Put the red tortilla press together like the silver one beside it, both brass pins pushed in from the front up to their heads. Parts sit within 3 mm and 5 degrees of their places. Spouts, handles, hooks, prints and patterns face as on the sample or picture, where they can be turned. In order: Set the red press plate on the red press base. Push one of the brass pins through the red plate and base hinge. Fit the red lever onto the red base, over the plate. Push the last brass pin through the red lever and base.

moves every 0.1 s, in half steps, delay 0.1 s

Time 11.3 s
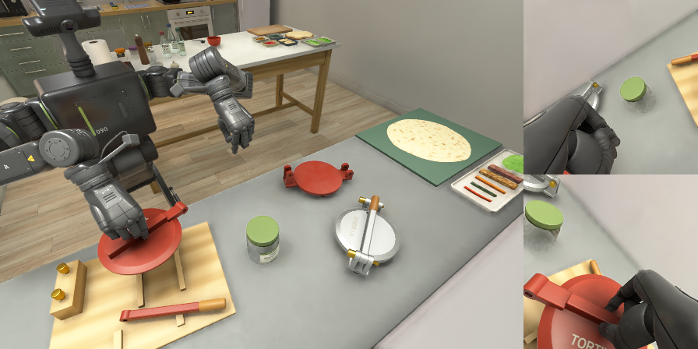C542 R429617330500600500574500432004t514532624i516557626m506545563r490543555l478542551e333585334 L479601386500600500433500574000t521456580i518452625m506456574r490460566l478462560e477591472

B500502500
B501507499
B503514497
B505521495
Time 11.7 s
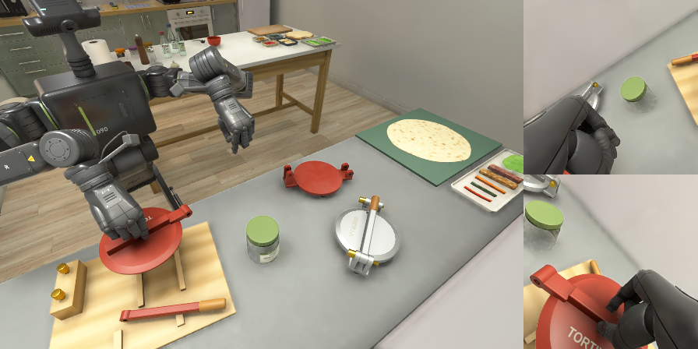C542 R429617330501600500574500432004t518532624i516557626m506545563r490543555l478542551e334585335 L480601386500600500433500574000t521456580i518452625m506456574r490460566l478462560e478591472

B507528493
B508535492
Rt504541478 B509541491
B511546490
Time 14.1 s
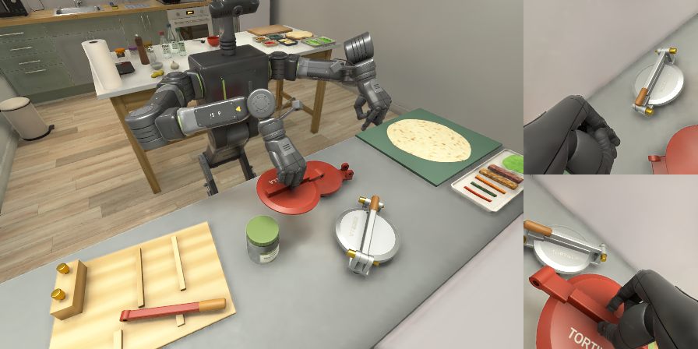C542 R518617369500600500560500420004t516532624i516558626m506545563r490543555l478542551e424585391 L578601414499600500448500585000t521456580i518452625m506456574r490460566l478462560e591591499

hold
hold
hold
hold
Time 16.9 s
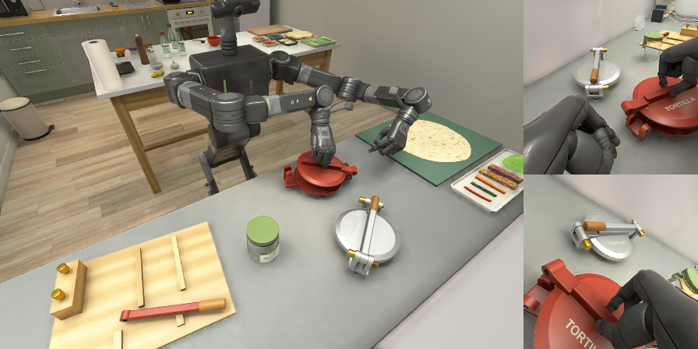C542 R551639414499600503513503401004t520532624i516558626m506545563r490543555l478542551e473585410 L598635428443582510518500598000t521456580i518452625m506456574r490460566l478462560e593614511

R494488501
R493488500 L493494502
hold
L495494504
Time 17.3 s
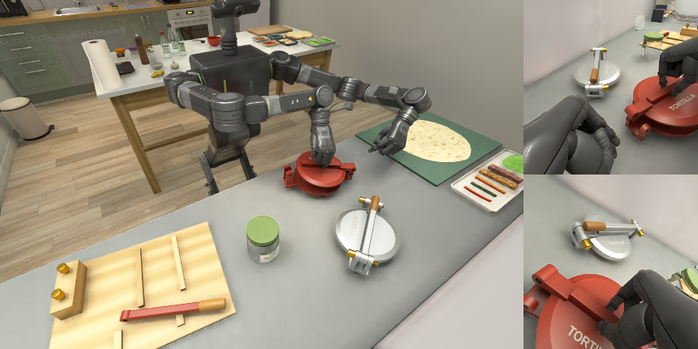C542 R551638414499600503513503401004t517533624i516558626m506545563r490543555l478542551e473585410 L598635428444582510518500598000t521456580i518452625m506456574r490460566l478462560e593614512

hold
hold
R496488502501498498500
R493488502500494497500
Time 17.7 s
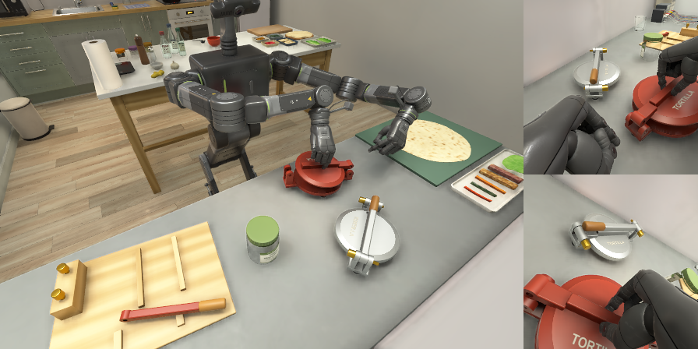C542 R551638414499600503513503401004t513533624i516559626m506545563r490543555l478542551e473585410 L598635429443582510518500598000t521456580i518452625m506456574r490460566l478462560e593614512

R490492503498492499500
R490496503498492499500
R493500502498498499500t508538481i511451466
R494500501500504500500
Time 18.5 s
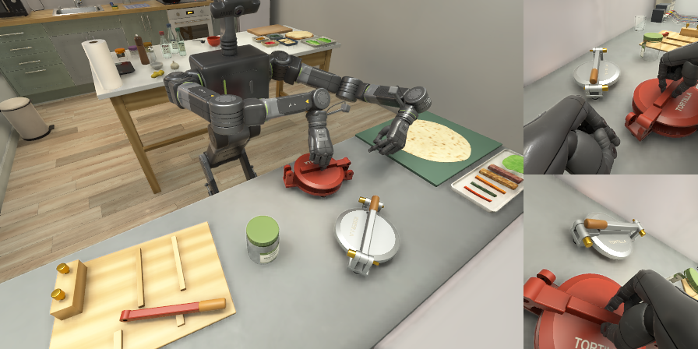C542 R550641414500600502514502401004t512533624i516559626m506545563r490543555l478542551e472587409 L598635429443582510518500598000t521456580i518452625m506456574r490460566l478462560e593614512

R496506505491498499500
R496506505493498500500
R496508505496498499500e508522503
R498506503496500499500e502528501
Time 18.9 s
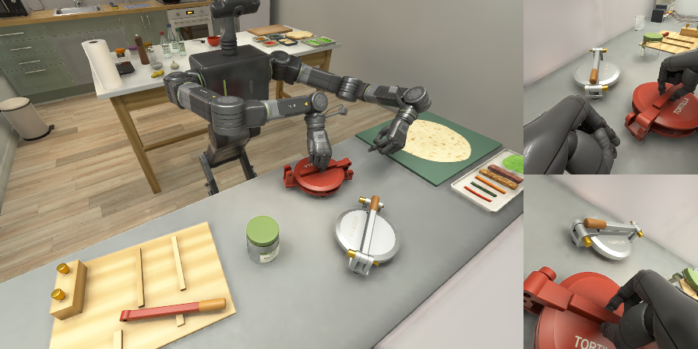C542 R550644414501600495515495401004t512533624i516558626m506545563r490543555l478542551e473590409 L597635429444582510518500598000t521456580i518452625m506456574r490460566l478462560e593614512

R496508502497500500500e503520502
R497512500t509538480i511452466e506510505
R497516500e503510502
R499518502e505510504
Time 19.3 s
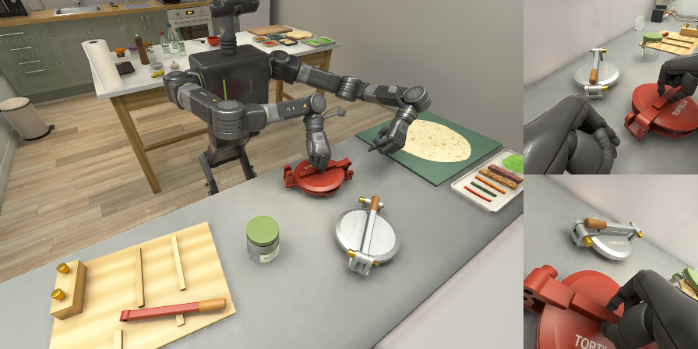C542 R549645414502600493515493401003t512533624i516559626m506545563r490543555l478542551e473592409 L597635429444582510518500598000t521456580i518452625m506456574r490460566l478462560e593614512

Re505512504
Rt509540478i510453470
hold
hold
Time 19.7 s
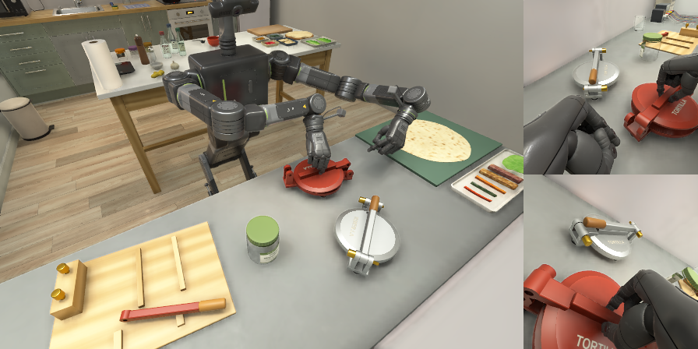C542 R549645414502600494514493401003t511534623i516560626m506545563r490543555l478542551e473592409 L597635429444582510518500598000t521456580i518452625m506456574r490460566l478462560e593614511

hold
R501516506502498501500
hold
hold
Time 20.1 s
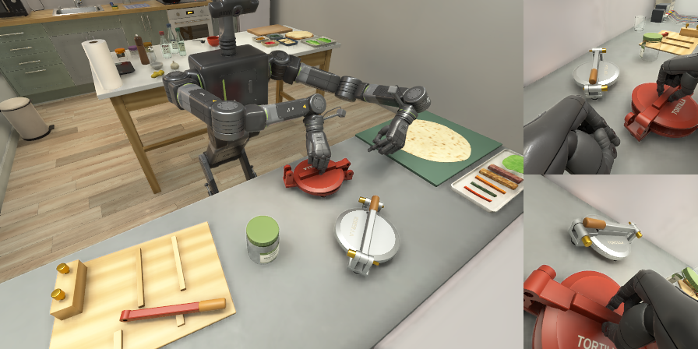C542 R549645414502600493514493401003t510535623i516560626m506545563r490543555l478542551e473592409 L597635429444582510518500598000t521456580i518452625m506456574r490460566l478462560e593614511

hold
R499512504
R499508504
R498498506
R498486506e505492504
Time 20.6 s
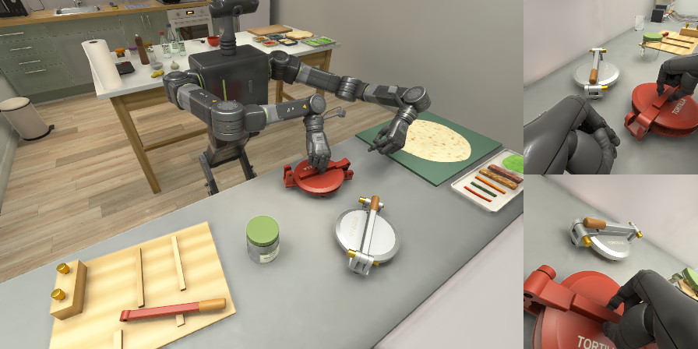C542 R549645414502600493514493401003t511535623i516560627m506545563r490543555l478542551e473592409 L597635429444582510518500598000t521456580i518452625m506456574r490460566l478462560e593614511

R499474504e505486504
R498464506502500501500e500478503
R495460504504502501500e499478502
R494462501509504501500e499482502
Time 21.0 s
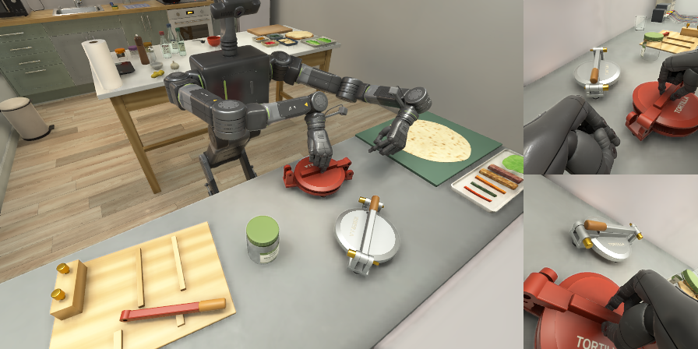C542 R550643415501600494515494401003t512535623i516560627m506545563r490543555l478542551e473590409 L598635428443582510518500598000t521456580i518452625m506456574r490460566l478462560e593614512

R495472496509504501500e503494502
R497474498507504500500e505494504
R498480499506504502500e502492504
R499480502e502490504
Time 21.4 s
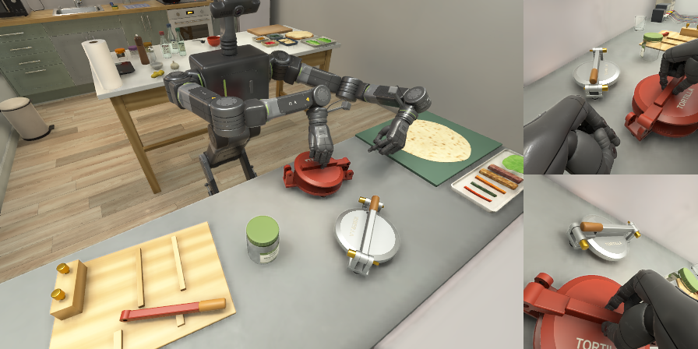C542 R550638414500600501512501401003t511535623i516560627m506545563r490543555l478542551e473588410 L597635428444582510518500598000t521456580i518452625m506456574r490460566l478462560e593614512

Re505498504
hold
hold
R496488499
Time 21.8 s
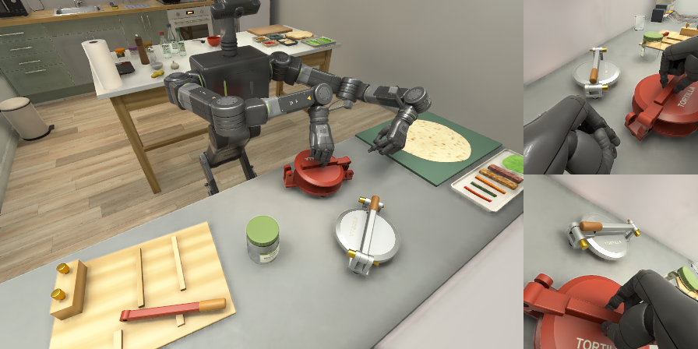C542 R550637415499600502511502401003t511535623i516560627m506545563r490543555l478542551e473588410 L598635429443582510518500598000t521456580i518452625m506456574r490460566l478462560e593615512

hold
hold
hold
R496492502
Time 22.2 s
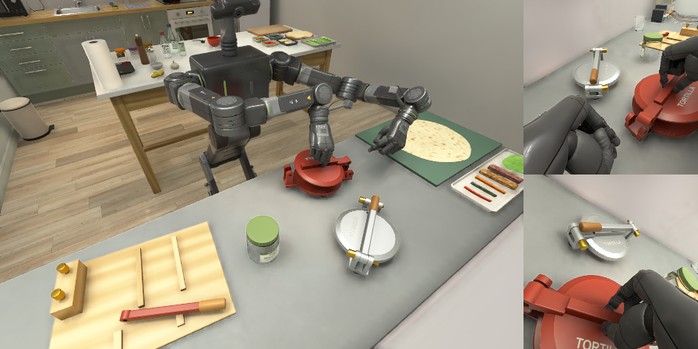C542 R550637414499600502511502401003t511535623i516560627m506545563r490543555l478542551e473588410 L597635428444582510518500598000t521456580i518452625m506456574r490460566l478462560e593615512

hold
R497490500
hold
hold
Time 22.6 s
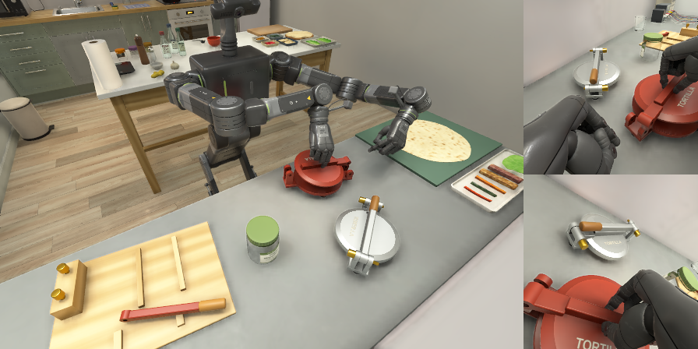C542 R550637414499600502511502401003t511535623i516560627m506545563r490543555l478542551e473588410 L598635429443582510518500598000t521456580i518452625m506456574r490460566l478462560e593615512

hold
R496490502498502499500
R496490502498506499500
R496492502498506499500
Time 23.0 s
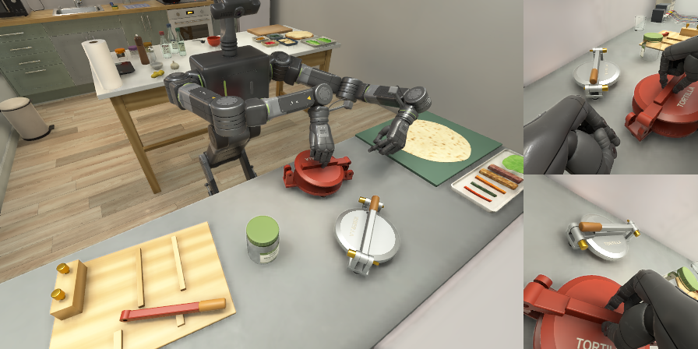C542 R550637414499600501511501401003t511535623i516560627m506545563r490543555l478542551e473588410 L597635428443582510518500598000t521456580i518452625m506456574r490460566l478462560e593615512

R498492503498508499500t510538479i510452469
R498492503496508499500e512496511
R496490502496508499500e512494511
R496490502497508498500e509492509
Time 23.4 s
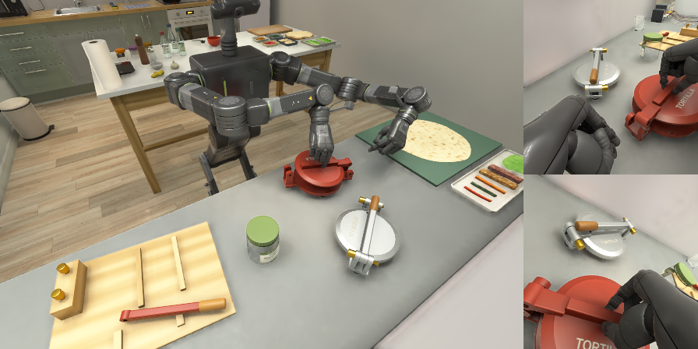C542 R550638415500600500505500400003t512535623i516560627m506545563r490543555l478542551e475589411 L598635429444582510518500598000t521456580i518452625m506456574r490460566l478462560e593614512

R496492502497508498500
R496492502498506499500
R496490502498504499500
hold
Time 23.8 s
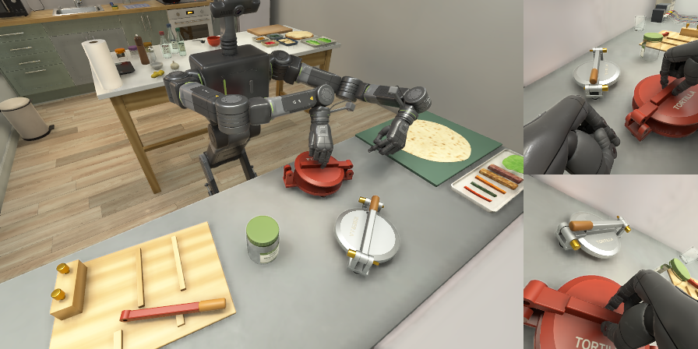C542 R550638415501600497499497400003t512535623i516560627m506545563r490543555l478542551e476588412 L598635428443582510518500598000t521456580i518452625m506456574r490460566l478462560e593614512

hold
hold
hold
hold
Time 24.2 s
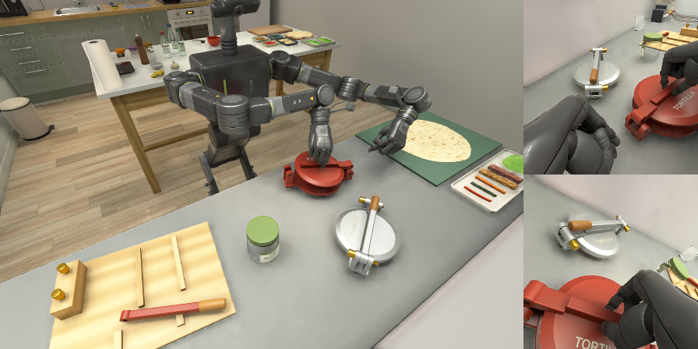C542 R550638415501600497499497400003t512535623i516560627m506545563r490543555l478542551e476588412 L597635428444582510518500598000t521456580i518452625m506456574r490460566l478462560e593614512

R496490502
R494494501
R494498501
R494500501
R496502502497502500500
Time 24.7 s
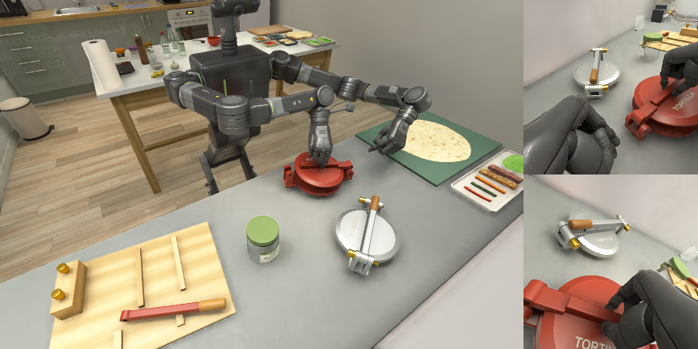C542 R550639415501600497499497400003t512535623i516560627m506545563r490543555l478542551e476589412 L598635429443582510518500598000t521456580i518452625m506456574r490460566l478462560e593614512

R498504503493502500500
R496506505491500499500
R496506505492498497500
R495506504494498498500
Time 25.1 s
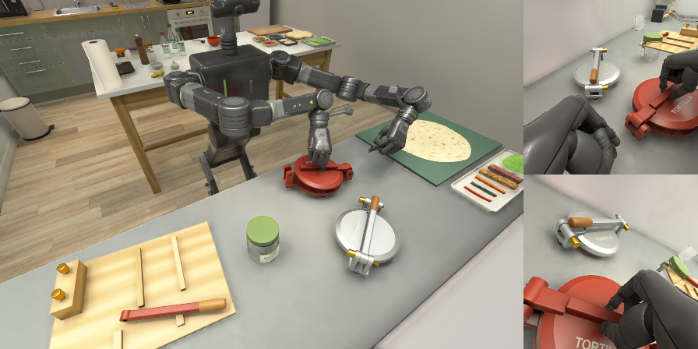C542 R550642415501600493498493400003t512535623i516560627m506545563r490543555l478542551e477590413 L598635429443582510518500598000t521456580i518452625m506456574r490460566l478462560e593614512

R496504502496498499500
R498504503
R498504503498500499500
R496504502498500499500
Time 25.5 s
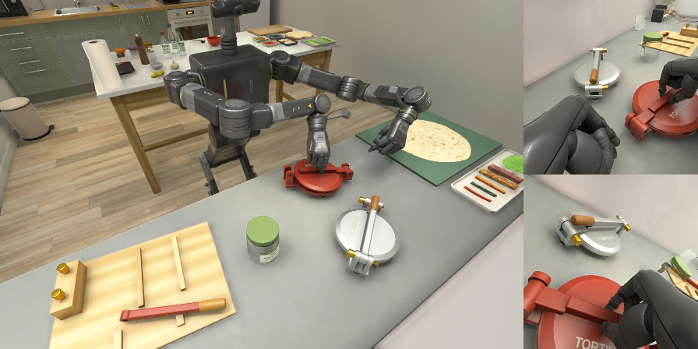C542 R550646415501599490499490401003t512535623i516560627m506545563r490543555l478542551e477593413 L597635428444582510518500598000t521456580i518452625m506456574r490460566l478462560e593614512

R496502502
R496498502
hold
hold
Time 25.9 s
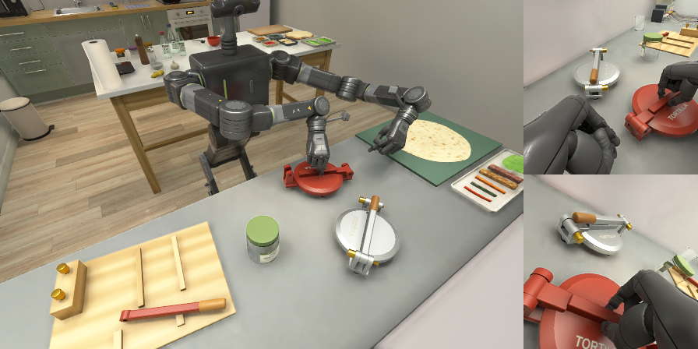C542 R550648415502599489499489401003t512535623i516560627m506545563r490543555l478542551e477593413 L597635429444582510518500598000t521456580i518452625m506456574r490460566l478462560e593614512

R497490500
hold
hold
hold
R496490502
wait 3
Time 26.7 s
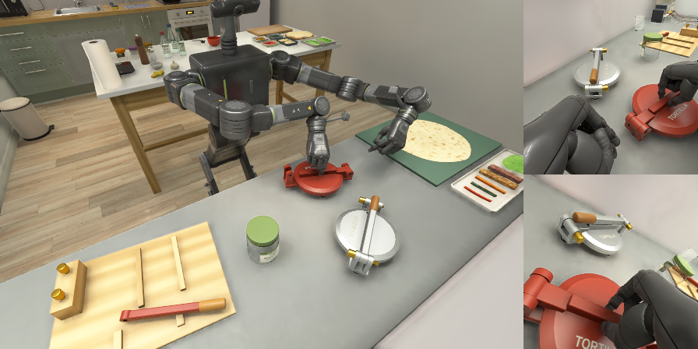C542 R550648415502599489499489401003t512535623i516560627m506545563r490543555l478542551e477593413 L597635429444582510518500598000t521456580i518452625m506456574r490460566l478462560e593614512

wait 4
R496498502t507532485i508459477
R497500500t502513496i502483494
R496502499t500499500i500501500
Rt500499500i500502500
Rt501499500i501502500
Rt501498500i500502500
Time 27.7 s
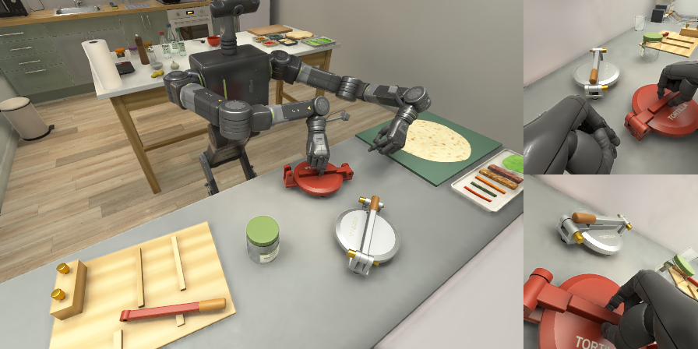C542 R550648415502599489499489401006t511533623i516562627m506545563r490543555l478542551e477594413 L597635429444582510518500598000t521456580i518452625m506456574r490460566l478462560e593614512

Rt501495500i499505499m500500501r500499501l500500501
Rt503490501i499507499m500500504r500498504l500498504
Rt503490501i499505499m500499504l501497504
Rt504490502i500501500m500499508r500498506l500499504
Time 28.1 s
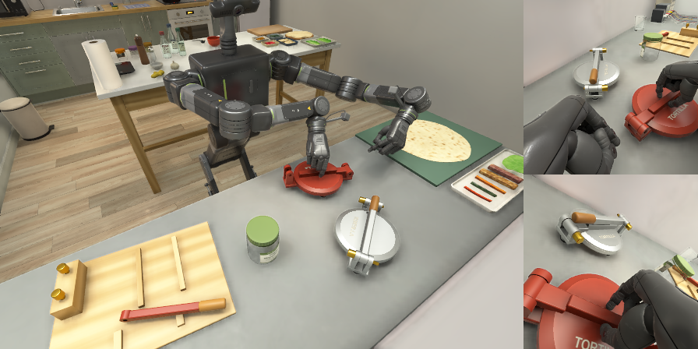C542 R550648415502599489499489401012t513529623i515568626m506544565r490542558l478541553e477594413 L597635429444582510518500598000t521456580i518452625m506456574r490460566l478462560e593614512

Rt504491502i500499500r500500504l501500502
R496502505m500501504r500500503l501500502
R496500505m500500502r500500502l501500502 L497498500
R498494503m500500502r500500502
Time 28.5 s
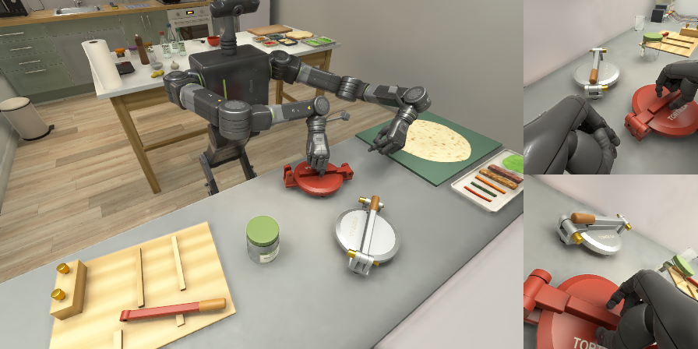C542 R550647415502599489499489401019t517522625i515568626m506544572r490541563l479539557e477593413 L597635429444582510518500598000t521456580i518452625m506456574r490460566l478462560e593614512

R496488502r500500502l500500502
R496476502t499502500m500500502r500500502
R496464502t498506499l500500502
R496458502r500499501
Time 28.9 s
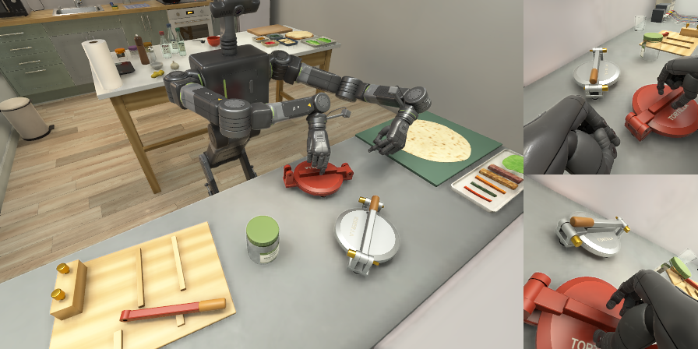C542 R550643415502599489500489401019t516522625i515568626m506543574r490541565l478539559e477591413 L597635428444582510518500598000t521456580i518452625m506456574r490460566l478462560e593614512

R497460500
R497470500
R496478499t500501500
hold
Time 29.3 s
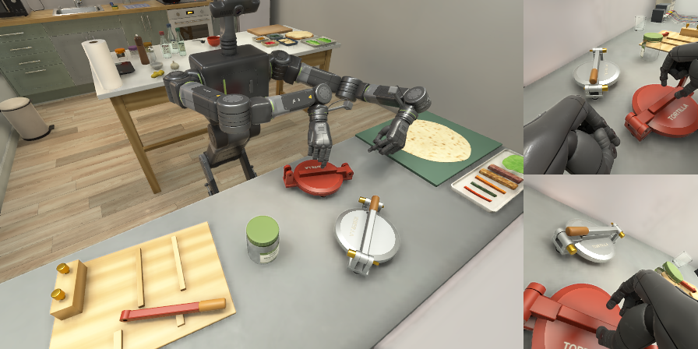C542 R550637415502599489499489401015t515525624i515568626m506543574r490540566l478540559e477589413 L597635429444582510518500598000t521456580i518452625m506456574r490460566l478462560e593614512

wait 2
Ri500501500
Rt499493502i500509502m499501510
Rt499479502i501521501m498510530
Rt500468500i505529500m497538547
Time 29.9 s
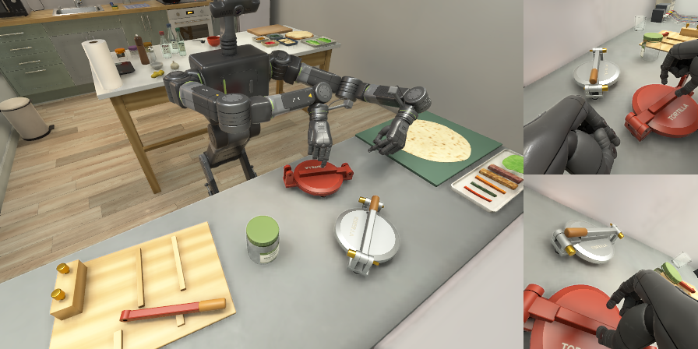C542 R550636415502599489499489401017t515524625i515571627m506543577r490540566l478540560e476588413 L597635429444582510518500598000t521456580i518452625m506456574r490460566l478462560e593614512

Rt501470497i505526497m500558539
Ri506518497m502546520
Ri505508498m503528503
Rm501512499
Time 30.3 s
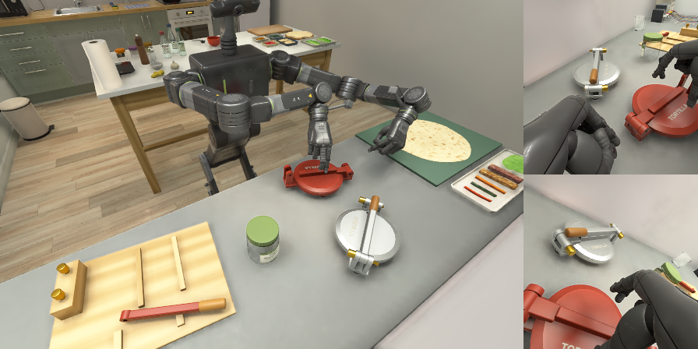C542 R550636415502599489499489401095t515490624i521603625m506597626r490540566l478540560e476588413 L597635429444582510518500598000t521456580i518452625m506456574r490460566l478462560e593614512

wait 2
Ri500501500m500501500
hold
R497496500
R497492500
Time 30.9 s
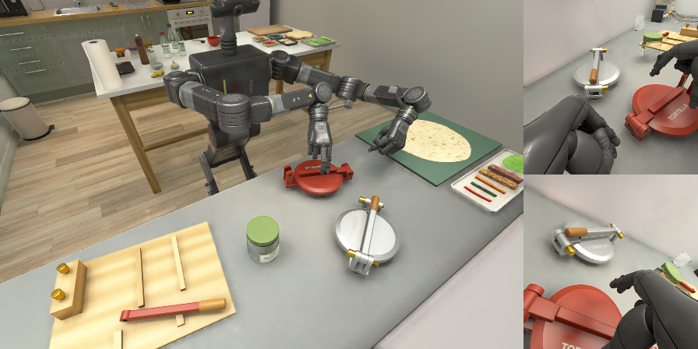C542 R550636415502599489499489401096t516488623i524605624m506606625r490540566l478540560e476588413 L597635429444582510518500598000t521456580i518452625m506456574r490460566l478462560e593614512

R496488502
R496482502
R497476500
R497476500e502482504
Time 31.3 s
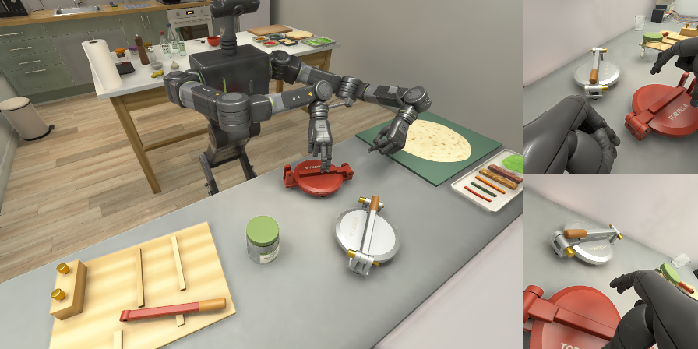C542 R550634415502599489500489401096t516488623i524606624m506606625r490540566l478540560e476587413 L597635429444582510518500598000t521456580i518452625m506456574r490460566l478462560e593614512

R497482500
R497488500
hold
hold
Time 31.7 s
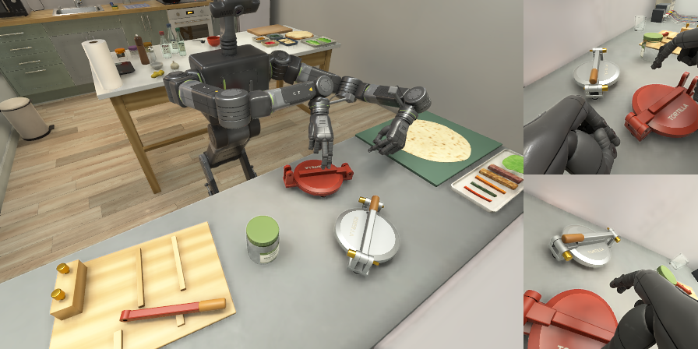C542 R550631415502599489499489401096t516488623i524606624m506606625r490540566l478540560e476584413 L597635429444582510518500598000t521456580i518452625m506456574r490460566l478462560e593614512

hold
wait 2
B500499495
B500496483
B500493467
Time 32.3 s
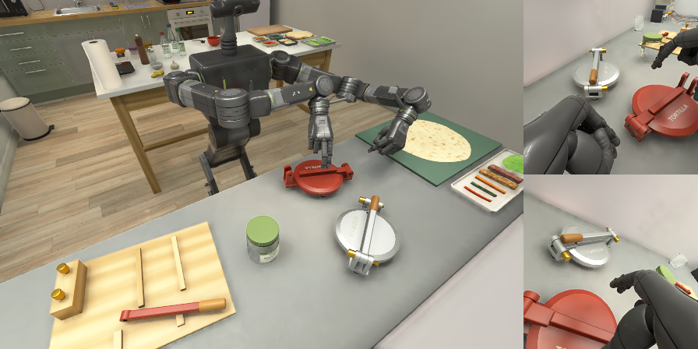C542 R548630413501599489497489401096t516488623i524606624m506606625r490540566l478540560e474584413 L596635426444582511520501598000t521456580i518452625m506456574r490460566l478462560e593614509

R494498498 B500490452
B500488440
B500486434
B499486432
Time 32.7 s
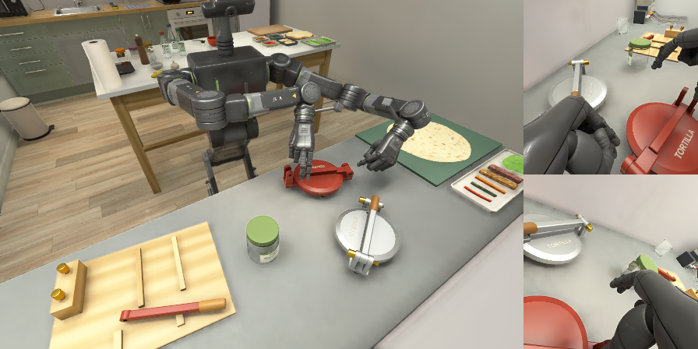C542 R529631400500599489483489402096t516488623i524606624m506606625r490540566l478540560e460584410 L579635405446582519534500594000t521456580i518452625m506456574r490460566l478462560e589614492

B499487435
B500488442
L501498504500500500500 B500490453
L499498502 B500493468
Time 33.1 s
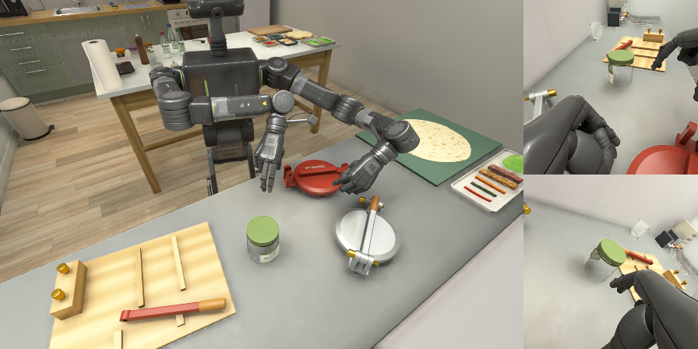C542 R504630387498599489465489407096t516488623i524606624m506606625r490540566l478540560e437584411 L553635383451582529551500586000t521456580i518452625m506456574r490460566l478462560e579614465

B500497485
hold
hold
hold
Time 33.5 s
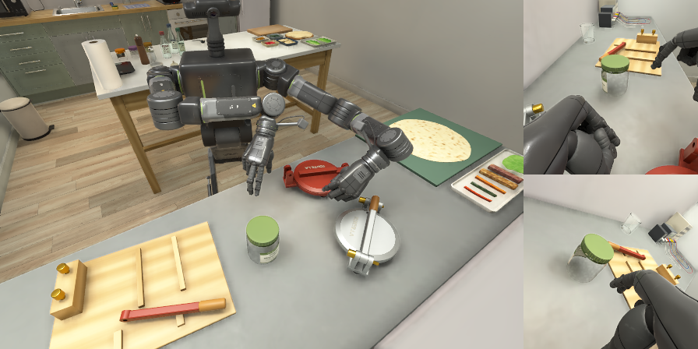C542 R498630385497599489461489409096t516488623i524606624m506606625r490540566l478540560e430584412 L547635379452582531555500584000t521456580i518452625m506456574r490460566l478462560e575614457

hold
hold
hold
hold
